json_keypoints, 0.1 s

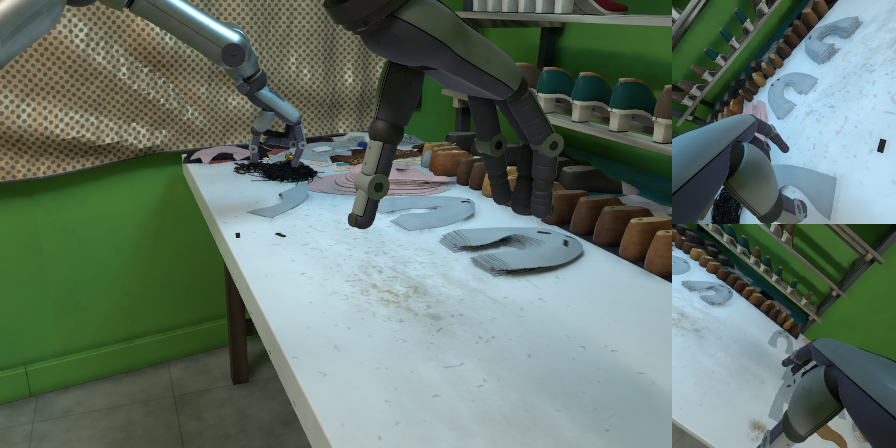R 529 -454 296, 0 0 -100, 100 0 0, 106, tips 16 -12 136, 28 115 137, 6 116 138, -18 116 134. L 648 414 126, -12 15 -98, -99 9 14, 39, tips 16 -8 137, 26 -93 138, 5 -36 98, -11 -30 87. Camera 294 -839 435, 34 88 -33, 93 -36 0
{"right": {"points": [529.3, -454.5, 416.4, 466.7, -454.1, 296.3, 592.3, -454.0, 296.5], "thumb": [16.4, -12.2, 135.7], "index": [28.4, 114.7, 137.3], "middle": [5.5, 115.8, 137.9], "ring": [-17.6, 115.8, 133.9]}, "left": {"points": [662.4, 396.3, 243.8, 618.4, 416.7, 130.1, 677.0, 411.2, 121.9], "thumb": [16.4, -8.2, 137.1], "index": [26.3, -92.7, 137.8], "middle": [5.5, -35.6, 98.0], "ring": [-10.9, -30.4, 87.0]}}

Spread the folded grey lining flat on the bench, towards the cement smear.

{"right": {"points": [526.9, -492.0, 416.4, 464.1, -492.1, 296.4, 589.7, -492.0, 296.4]}, "left": {"points": [690.7, 422.3, 218.9, 643.2, 448.1, 107.3, 704.0, 441.1, 97.1], "thumb": [16.7, -7.0, 137.1], "index": [26.4, -94.6, 137.5], "middle": [5.5, -35.7, 98.8], "ring": [-10.9, -30.7, 87.3]}}
